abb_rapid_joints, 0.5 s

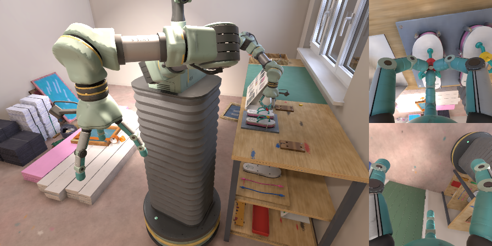R joints 111 21 72 112 32 111 -83, 166 -587 391, 0 0 -100, 0 100 0, 142, tips 0 -82 147, 71 41 147, -71 41 147. L joints 87 73 -119 100 -116 69 -45, 395 466 77, 0 0 -100, 57 -82 0, 11, tips 0 14 130, 11 -7 130, -11 -6 129. Torso joints 437. Base. Camera 524 -843 709, -43 74 -52, 87 48 -3
T_ROB_R: MoveAbsJ [111.3,21.3,72.3,111.7,31.9,111.3,-82.5], vmax, fine, tool0;
T_ROB_R: g_MoveTo 142.1;
T_ROB_R: Set_thumb [0.0,-81.8,146.7];
T_ROB_R: Set_index [70.7,40.8,146.7];
T_ROB_R: Set_middle [-70.7,40.8,146.7];
T_ROB_L: MoveAbsJ [87.1,73.0,-118.8,100.4,-116.3,69.3,-44.8], vmax, fine, tool0;
T_ROB_L: g_MoveTo 10.5;
T_ROB_L: Set_thumb [0.0,14.4,130.1];
T_ROB_L: Set_index [11.2,-6.5,129.5];
T_ROB_L: Set_middle [-10.8,-6.2,129.2];
Set_torso [437.1];
Set_base [0.0,0.0,0.0];

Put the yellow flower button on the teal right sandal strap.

T_ROB_R: MoveAbsJ [112.0,21.3,71.7,111.4,31.2,111.4,-82.5], vmax, fine, tool0;
T_ROB_L: MoveAbsJ [93.9,71.2,-121.8,97.2,-112.5,72.6,-39.8], vmax, fine, tool0;
T_ROB_L: g_MoveTo 37.0;
T_ROB_L: Set_thumb [0.0,26.5,133.0];
T_ROB_L: Set_index [22.7,-13.2,132.8];
T_ROB_L: Set_middle [-22.5,-12.6,132.4];
Set_torso [433.1];
Set_base [0.0,0.1,0.0];
